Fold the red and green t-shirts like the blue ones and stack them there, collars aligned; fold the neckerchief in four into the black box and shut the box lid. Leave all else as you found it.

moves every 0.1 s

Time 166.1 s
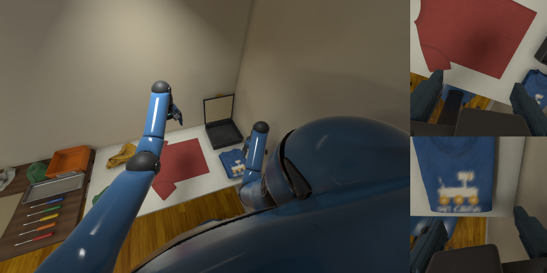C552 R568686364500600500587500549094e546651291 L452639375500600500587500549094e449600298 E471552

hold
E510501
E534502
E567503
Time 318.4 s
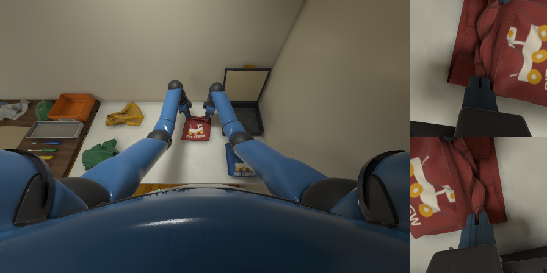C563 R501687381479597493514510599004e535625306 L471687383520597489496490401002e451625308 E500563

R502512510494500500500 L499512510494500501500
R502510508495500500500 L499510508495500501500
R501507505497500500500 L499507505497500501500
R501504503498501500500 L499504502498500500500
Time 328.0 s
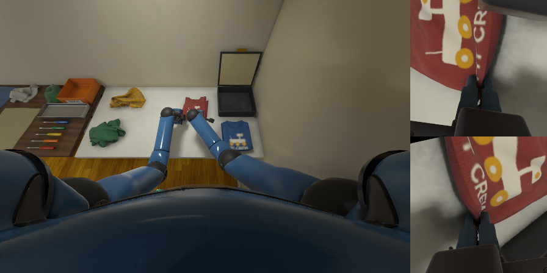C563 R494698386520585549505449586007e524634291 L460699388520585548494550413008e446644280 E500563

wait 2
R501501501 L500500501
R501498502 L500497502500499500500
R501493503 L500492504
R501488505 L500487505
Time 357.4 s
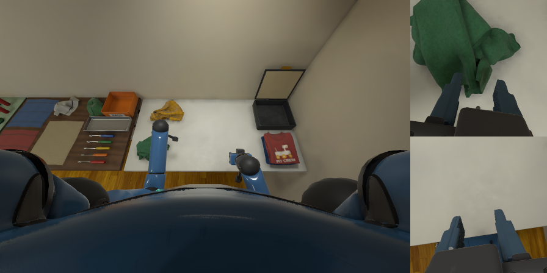C563 R539676312500587549600500500044e565642210 L426695343468594515543500590045e444650255 E500563

L498503501
hold
L500500500500500500500
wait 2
L500501500500500499500
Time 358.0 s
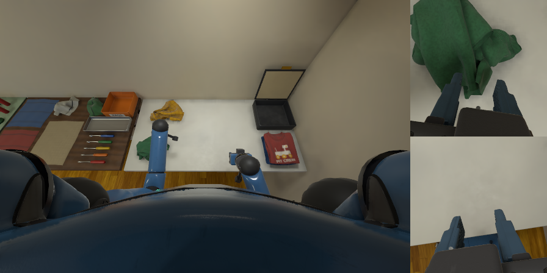C563 R539676312500587549600500500044e565642210 L426696343469594514542501591045e444650256 E500563

L500503500499499497500
L500506501498499496500
L499508502497499495500
L499510502497499493500
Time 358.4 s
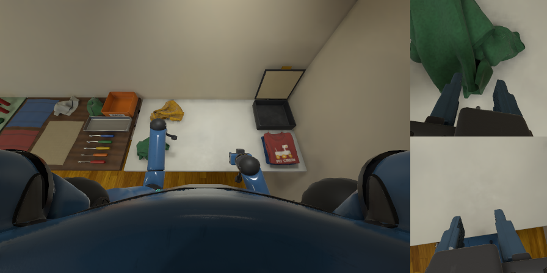C563 R539676312500587549600500500044e565642210 L425699344475596510541501591045e444649258 E500563

L499510502497499492497
L498510502497498493500
L499508502498499494500
L500506502498499496500
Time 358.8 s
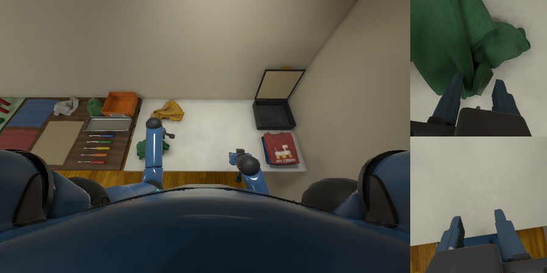C563 R539676312500587549600500500044e565642209 L425703345485599506539500592042e443649261 E500563

L500505501498499497500
hold
hold
hold
L500500500500500500494
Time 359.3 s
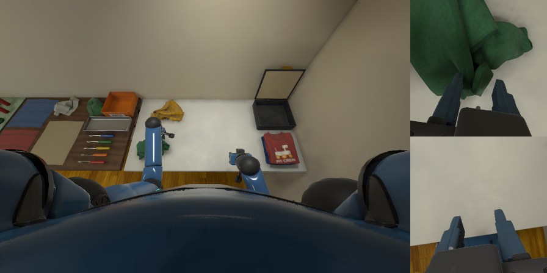C563 R539676312500587549600500500044e565642210 L425704345487599505538501592042e442649263 E500563

L500500501
hold
hold
hold
hold
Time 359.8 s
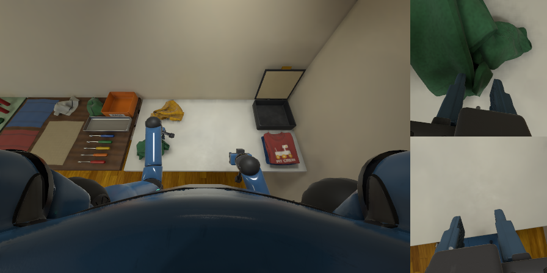C563 R539676312500587549600500500044e565642209 L425704345487599504538501592036e442649263 E500563

L500500500500500500494
hold
hold
L501500500
L501500500500500500494
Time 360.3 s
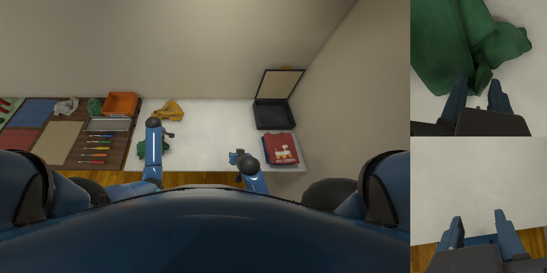C563 R539676312500587549600500500044e565642210 L425704345487599504538501592030e442649263 E500563

hold
hold
hold
L500500501500500500494
hold
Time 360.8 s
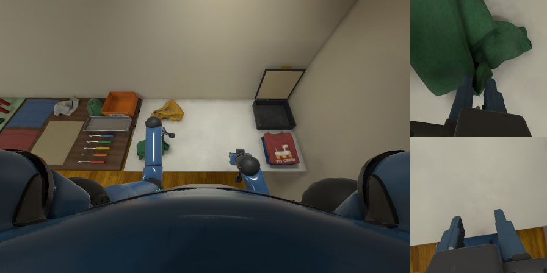C563 R539676312500587549600500500044e565642210 L425704345487599504538501592018e442649263 E500563

hold
hold
L500501500500500500494
hold
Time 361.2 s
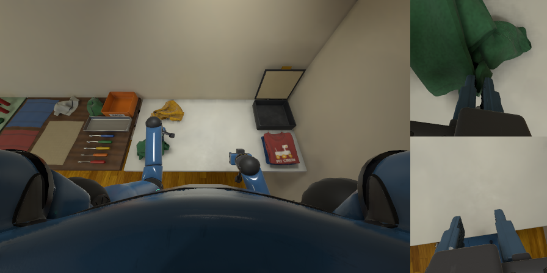C563 R539676312500587549600500500044e565642210 L425705346487599504538501592012e442648264 E500563

L500501500501500500495
L500502500
L500502500500500500495
hold
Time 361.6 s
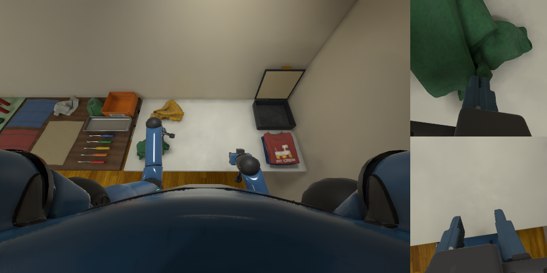C563 R539676312500587549600500500044e565642210 L425705346487599505538500592002e442649263 E500563

hold
L500500500
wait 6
L500498500501500499500
L501495500502500498500
L502491501503499498500
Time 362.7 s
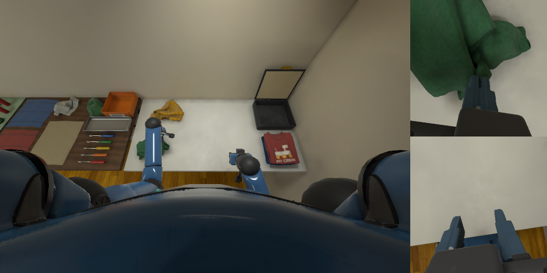C563 R539676312500587549600500500044e565642209 L425705346488599507538498592002e442649262 E500563

L502488501504498497500
L503484501506498495500
L504482501507498494500
L505480501508498494500
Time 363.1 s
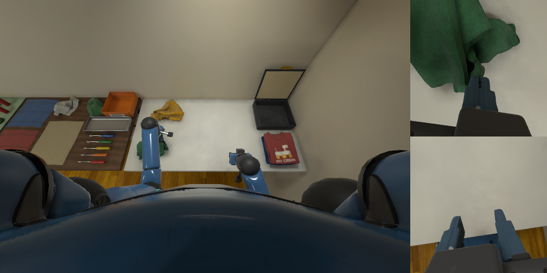C563 R539676312500587549600500500044e565642210 L427698346495599515535488593002e442649259 E500563

L505477502508498493500
L505476502508498493500
L506476502509497493500
L506476502509498492500
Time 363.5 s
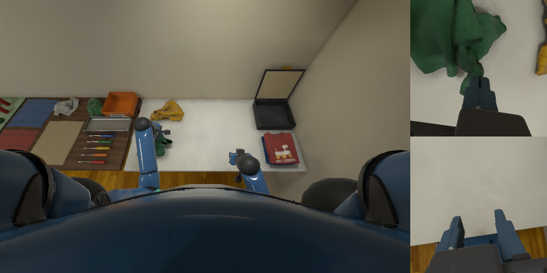C563 R539676312500587549600500500044e565642210 L429687347504596528530473591002e443650255 E500563

L506476502508499492500
L507476503507499493500
L507477503506499493500
L507478503506499493500
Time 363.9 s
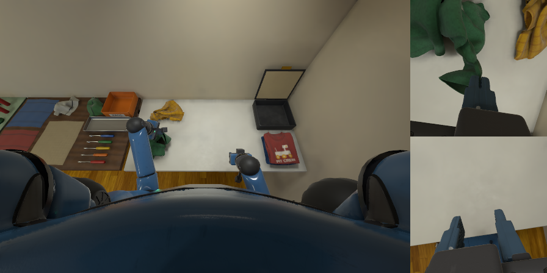C563 R539676312500587549600500500044e565642210 L432677348514591538525460588002e443650253 E500563

L508479503506500493500
L510479502505500493500
L511478502505500493500
L512477503506501493500
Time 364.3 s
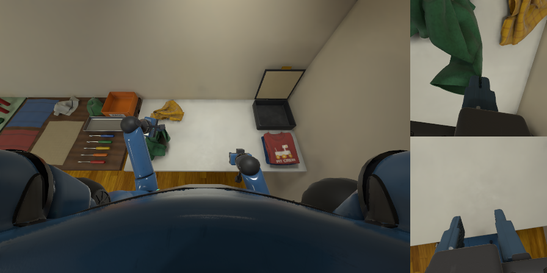C563 R539676312500587549600500500044e565642210 L436667349523586546520450584002e443650253 E500563

L513477504506501492500
L514477504505500492500
L515476504505500492500
L516476504506501492500
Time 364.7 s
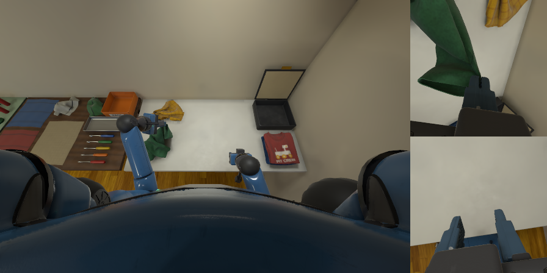C563 R539676312500587549600500500044e565642210 L442657351533579552514441580002e442650253 E500563

L516476504506501492500
L517476504505500492500
L517476505504501492500
L517477505504501492500
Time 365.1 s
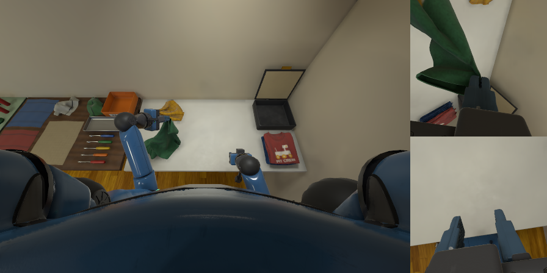C563 R539676312500587549600500500044e565642210 L449646353542570557507434575002e442650255 E500563

L517477504504501493500
L517478503504501493500
L516478503504501493500
L516478504503501494500
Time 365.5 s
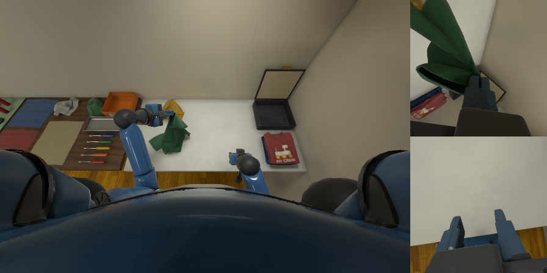C563 R539676312500587549600500500044e565642210 L457637354550562561501430571002e442649257 E500563

L516479504503501495500
L516480503503501495500
L516479503502501494500
L517478504502501495500
